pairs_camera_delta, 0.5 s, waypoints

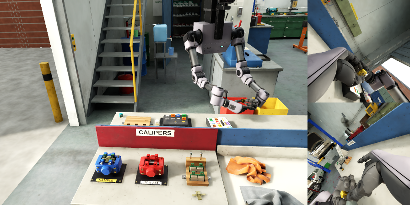R 669 17 1566, 88 -5 47, 42 53 -74, 65, tips 15 -8 123, 25 101 126, 5 44 74, -11 40 66, -27 38 60. L 683 -10 1618, -97 -13 -18, -13 -32 94, 20, tips 15 -29 124, 22 -65 125, 5 -64 125, -11 -40 66, -27 -38 59. Base. Camera 884, -3 -89 -45

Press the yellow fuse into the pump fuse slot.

R: position x=+0 y=+0 z=+0 rotation rx=+0.1 ry=+0.1 rz=+0.0 grip=+1 thumb thumb_x=+1 thumb_y=+0 thumb_z=+0 index index_x=+0 index_y=+3 index_z=-1 middle middle_x=+0 middle_y=+0 middle_z=+0 ring ring_x=+0 ring_y=+0 ring_z=+0 little little_x=+0 little_y=+0 little_z=+0 | L: position x=-4 y=-1 z=-1 rotation rx=+0.1 ry=+0.0 rz=-0.2 grip=+1 thumb thumb_x=+0 thumb_y=+0 thumb_z=+0 index index_x=+0 index_y=+0 index_z=+0 middle middle_x=+0 middle_y=+0 middle_z=+0 ring ring_x=+0 ring_y=+0 ring_z=+0 little little_x=+0 little_y=+0 little_z=+0
